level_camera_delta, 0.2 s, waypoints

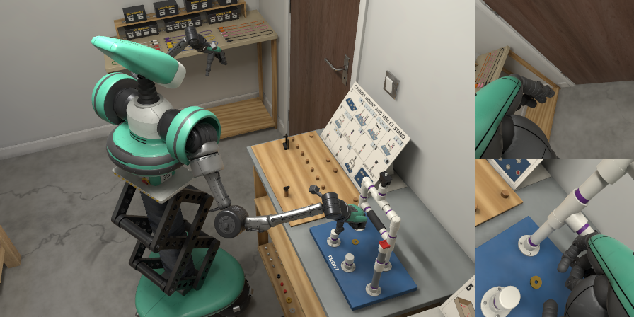R 292 1177 942, 0 100 0, 84 0 54, 22, tips 17 21 106, 17 73 107, 6 43 74, -10 40 66, -21 39 60. L -167 991 1739, 0 100 0, -63 0 -77, 96, tips 15 12 123, 21 -106 124, 4 -106 125, -12 -107 122, -28 -104 102. Base. Camera 1298, -5 66 75, 100 7 0

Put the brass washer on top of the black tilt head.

R505538500500500500500t500500500i500500500m500500500r500500500l500500500 L500500500 B500500500
